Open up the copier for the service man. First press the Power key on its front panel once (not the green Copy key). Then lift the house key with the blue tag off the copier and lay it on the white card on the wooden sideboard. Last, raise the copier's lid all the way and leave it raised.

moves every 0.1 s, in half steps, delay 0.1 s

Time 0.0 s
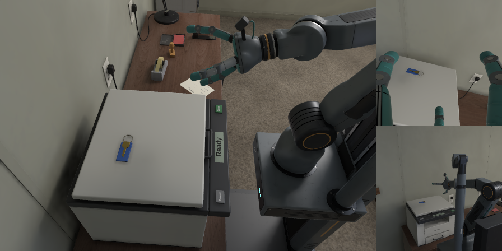C550 R507607386404529499508528596142t500418647i571541647m429541647e645579386

R497500501
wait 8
R500500500t500501500i499500500m501500500
R502506490507494494500t500512500i490494500m510494500
R504514476516486489500
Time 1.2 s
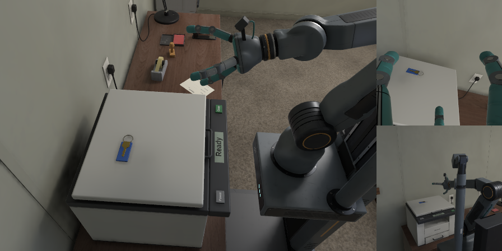C550 R507607385404529499508528596142t500419647i570540647m430540647e645579386

R508526456528476481500t500510499i491495499m509495499
R510536437540468474500t500507499i491495499m509495499
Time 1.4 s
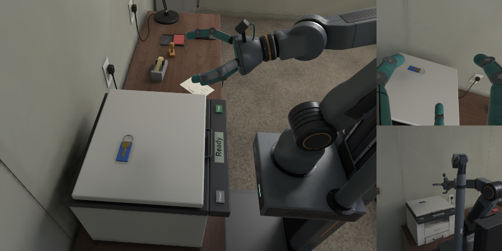C550 R508609382406533496504522598123t500430647i560535647m440535647e645579387

R514544423548460469500t500506500i496498500m504498500
R516548413555454463500t500505500i496497500m504497500
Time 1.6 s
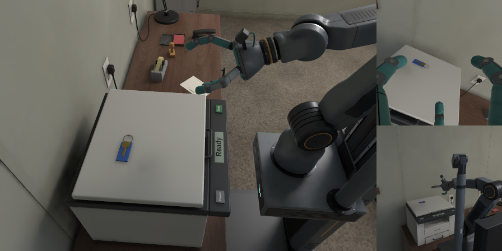C550 R509612378408539492497513599115t500433646i557533646m443533646e644578389

R516552407558452462500t500497501i495497501m505497501
R518554403560450461500t500506501i482490500m518490500
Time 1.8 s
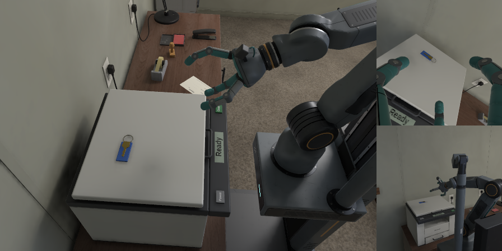C550 R510616371414549488486499599111t500436647i555532647m445532647e642577394

R516554402560450461500t500502500i499500500m501500500
R517554401560448461500t500506500i497498500m503498500
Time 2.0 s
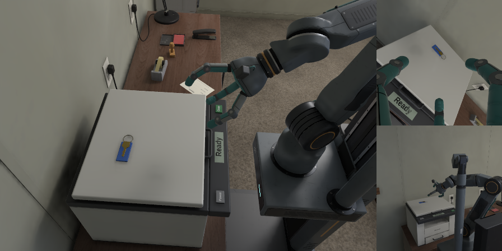C550 R512620364421560486472485595097t500437647i546527647m454527647e636575399

R517556401561448459500t500500499i508505499m492505499
R518556399561448459500
